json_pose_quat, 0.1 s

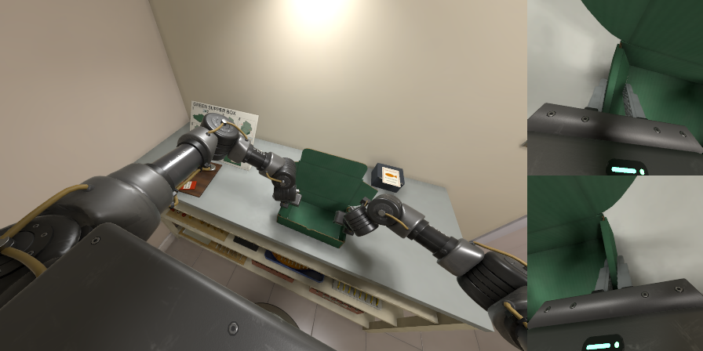R 577 -131 902, 47 -1 -88, 0 -100 1, 9. L 584 118 903, 46 0 -89, 1 -100 1, 30. Base. Camera 119 32 1575, 62 28 -74, 42 -91 0
{"right": {"position": [0.577, -0.131, 0.902], "rotation": [0.005, 0.970, -0.001, 0.241], "gripper": 0.009}, "left": {"position": [0.584, 0.118, 0.903], "rotation": [0.001, 0.972, 0.007, 0.235], "gripper": 0.030}, "base": [0.000, 0.000, 0.000]}

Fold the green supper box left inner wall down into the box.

{"right": {"position": [0.575, -0.128, 0.892], "rotation": [0.000, 0.972, 0.007, 0.237], "gripper": 0.005}, "left": {"position": [0.585, 0.126, 0.895], "gripper": 0.017}}
